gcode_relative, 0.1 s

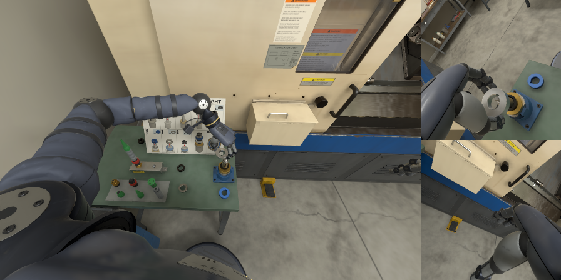R 423 -359 345, 0 0 -100, 98 17 0, 96, tips 15 -12 123, 21 106 124, 4 106 125, -13 107 122, -28 104 102. L 480 120 183, 0 0 -100, 16 99 0, 45, tips 15 -15 124, 24 -76 125, 6 -75 125, -10 -43 56, -22 -42 51. Base. Head 22 50. Camera 122 28 699, 60 24 -77, 37 -93 0

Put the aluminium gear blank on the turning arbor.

T2 G91 G1 X-0.4 Y-5.2 Z-0.7 A0.2 B0.1 C0.5 S30.4
